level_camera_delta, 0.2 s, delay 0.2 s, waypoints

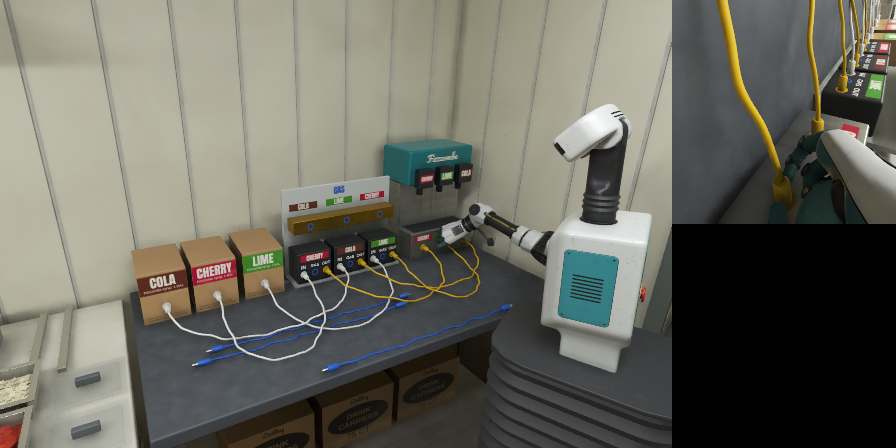R 445 706 1652, -24 63 73, -87 20 -46, 12, tips 20 28 106, 20 64 108, 6 45 63, -11 43 55, -22 42 51. Base. Camera 753, 0 35 94, 100 0 0

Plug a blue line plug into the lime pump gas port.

R503477488500500500500t499500500i499501500m500499504r500499503l501499501 B500500500
